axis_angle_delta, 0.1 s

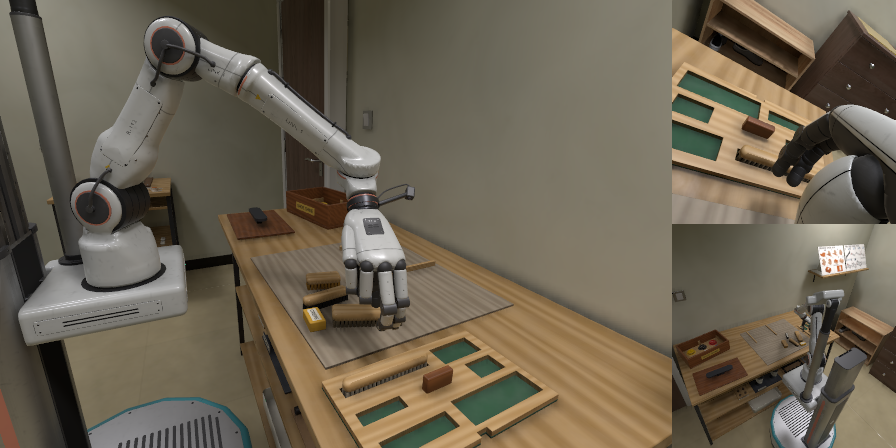R 532 -376 90, 1 -1 -100, -26 -97 1, 58, tips 21 27 177, 34 106 178, 9 106 178, -14 57 94, -30 55 84. Base. Camera 206 -870 440, 40 87 -29, 91 -41 1

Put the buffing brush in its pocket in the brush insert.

position: 1.1 5.1 -0.4; rotation: 0.24 0.15 -0.96 3.7; gripper: 5.7; thumb: 0.0 0.0 0.0; index: 0.0 0.0 0.0; middle: 0.0 0.0 0.0; ring: 0.0 0.0 -0.1; little: 0.0 0.0 0.0
base: 0.0 0.0 0.0
